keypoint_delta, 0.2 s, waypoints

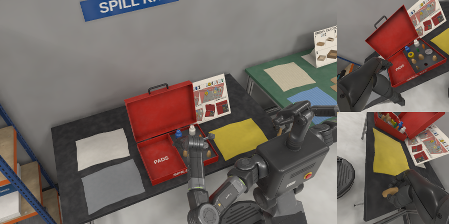R 667 1433 1191, 1 100 0, -98 1 22, 16, tips 15 30 124, 23 61 126, 6 61 126, -10 41 57, -22 41 52. L 31 1147 837, 0 100 0, 43 0 -90, 96, tips 15 12 123, 21 -106 124, 4 -106 125, -13 -107 122, -28 -104 102. Base. Camera 1484, -4 71 70, 100 5 0

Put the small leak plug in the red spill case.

R500476500486501503514501497t500512496i499494498m500494497r499501499l500500500 L500500500 B500500500
